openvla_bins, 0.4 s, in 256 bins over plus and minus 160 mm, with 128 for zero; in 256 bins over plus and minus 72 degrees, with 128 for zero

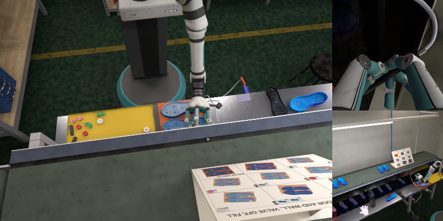R 141 86 959, -3 96 -27, -76 -20 -61, 16, tips 0 -10 139, 11 -10 141, 9 17 143, -7 18 143, -11 -9 141. Base. Camera 1035, 0 -43 -90

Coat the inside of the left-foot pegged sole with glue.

174 107 124 127 149 122 2 128 128 128 128 128 128 128 128 128 127 128 129 128 128 129 128 128 128
